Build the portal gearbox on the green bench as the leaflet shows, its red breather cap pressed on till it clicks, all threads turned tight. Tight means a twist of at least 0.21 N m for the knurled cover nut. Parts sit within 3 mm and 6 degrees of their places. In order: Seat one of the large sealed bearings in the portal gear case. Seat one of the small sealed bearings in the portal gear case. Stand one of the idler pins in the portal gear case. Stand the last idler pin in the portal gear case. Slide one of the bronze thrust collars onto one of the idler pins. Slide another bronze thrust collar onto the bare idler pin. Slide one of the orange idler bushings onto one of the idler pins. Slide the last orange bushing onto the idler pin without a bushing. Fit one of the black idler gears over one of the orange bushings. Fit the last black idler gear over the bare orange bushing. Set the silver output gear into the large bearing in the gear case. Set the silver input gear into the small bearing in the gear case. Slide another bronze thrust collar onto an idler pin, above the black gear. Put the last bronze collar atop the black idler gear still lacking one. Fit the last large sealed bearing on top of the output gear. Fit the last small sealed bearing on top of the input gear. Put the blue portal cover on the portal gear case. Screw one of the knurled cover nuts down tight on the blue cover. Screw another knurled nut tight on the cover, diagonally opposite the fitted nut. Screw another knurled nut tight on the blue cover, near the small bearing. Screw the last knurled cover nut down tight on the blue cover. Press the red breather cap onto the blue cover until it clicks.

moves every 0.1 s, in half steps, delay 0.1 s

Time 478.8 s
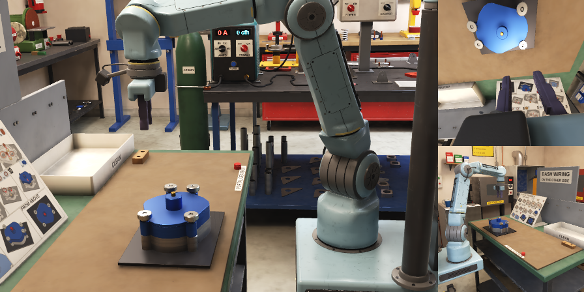C517 R464573521499600500503500400034e545516527

R534536592500466500500
R536538590500466500500
R536540590500466500500
R536540592502466500500
R534538592502466498500
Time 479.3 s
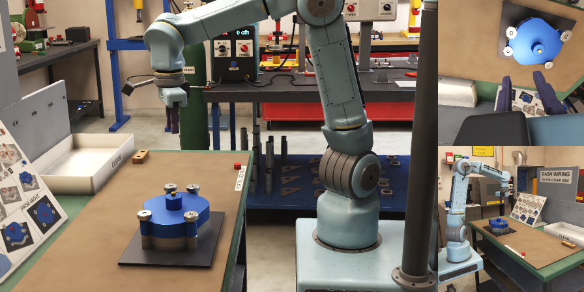C517 R474584546499600500535500406034e553512538

R534538590500466498500
R536540594500466500500
R536540594500466500500
R536538592502466500500
R534538590502466500500
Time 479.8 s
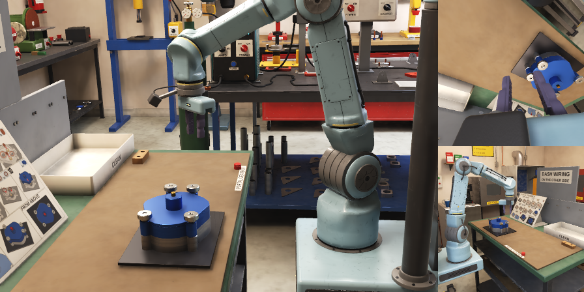C517 R484595572500600500564500423034e554512545

R534538590500466500500
R534540594500466500500
R536540594502466500500
R536538592502466500500
R536538590500466498500
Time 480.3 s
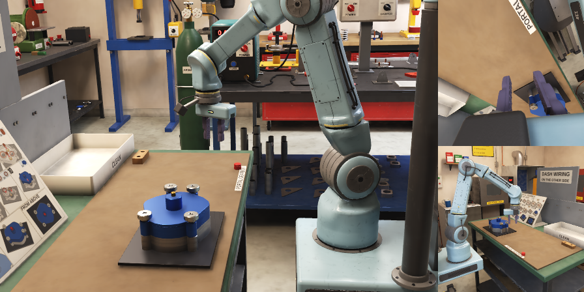C517 R494605597500600500585500447034e547514550

R536540592500466498500
R536538592502466500500
R534538590502466500500
R534538590502466500500
R532540583500470500500
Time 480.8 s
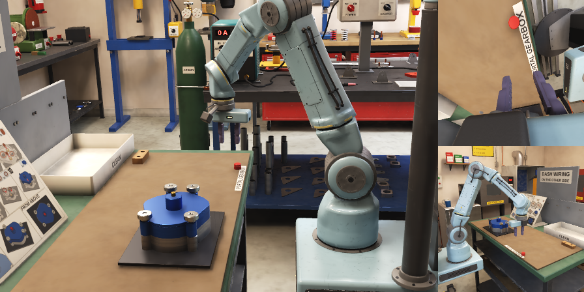C517 R503616622500600500597500477034e536519563

R529542571500478500500
R516546543502488500500
R505548516
R500536502
R500522500500500500500
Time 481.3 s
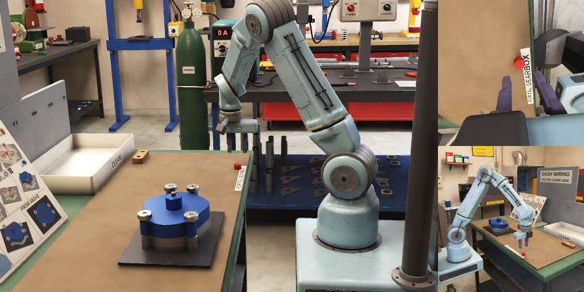C517 R507628633500600500599500488034e529524574

hold
hold
hold
R502518500
R504536500
R504534500
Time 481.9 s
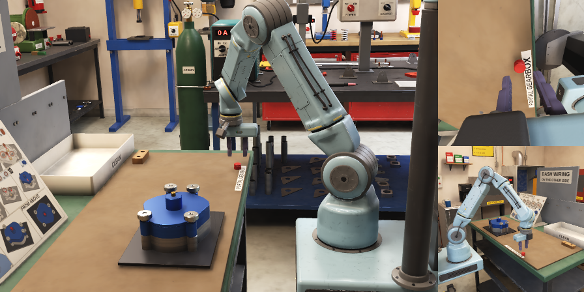C517 R508632632500600500599500488034e527526576

R502522498
R502518500
R502520500
R502514500
R502508498
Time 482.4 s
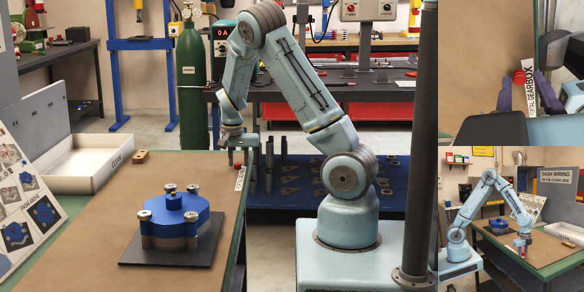C517 R509638632500600500599500488034e525528578

R502504500
hold
hold
R500500500500500500466
hold
